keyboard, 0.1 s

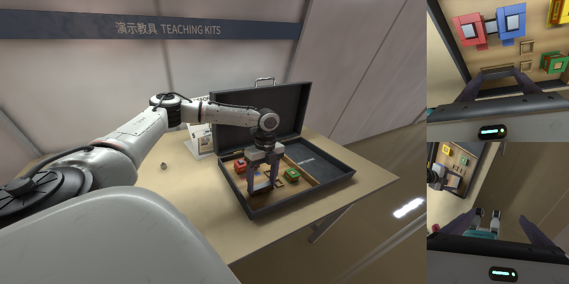R 341 60 63, 0 100 0, 66 0 -75, 128. L 183 451 346, 8 98 -19, 94 -1 34, 88. Base. Head 49 36. Camera 1295, 0 58 81, 100 0 0

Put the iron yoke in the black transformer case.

L> f1 x10
